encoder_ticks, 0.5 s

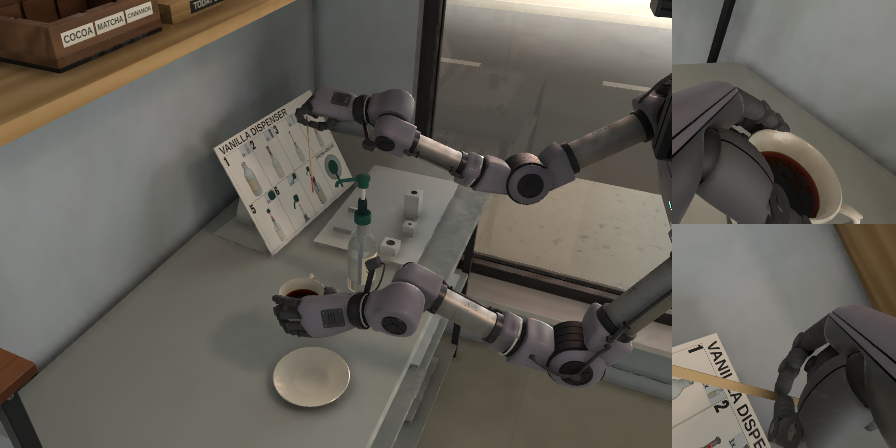R joints 53 -18 59 -38 -34 -4, 820 -136 1105, 70 -34 -63, 72 32 62, 0, tips 15 37 109, 21 51 109, 5 45 65, -12 42 57, -28 39 52. L joints 23 3 90 13 -44 61, 701 242 922, 60 -65 -46, -75 -66 -3, 84, tips 14 3 125, 25 -98 126, 5 -94 126, -15 -91 121, -37 -90 109. Torso joints 400. Base. Camera 389 1059 1694, 24 -79 -57, -96 -29 0
2655,1845,2718,1621,1663,2001,0,15,37,109,21,51,109,5,45,65,-12,42,57,-28,39,52,2308,2084,3067,2201,1551,2743,84,14,3,125,25,-98,126,5,-94,126,-15,-91,121,-37,-90,109,400,0,0,2048

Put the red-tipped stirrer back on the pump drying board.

2606,1881,2729,1590,1507,2188,0,16,43,105,21,49,109,5,45,65,-11,41,58,-27,39,53,2206,2169,3101,2166,1635,2875,69,16,-11,127,30,-90,128,3,-81,125,-15,-91,121,-38,-90,109,400,0,0,2048
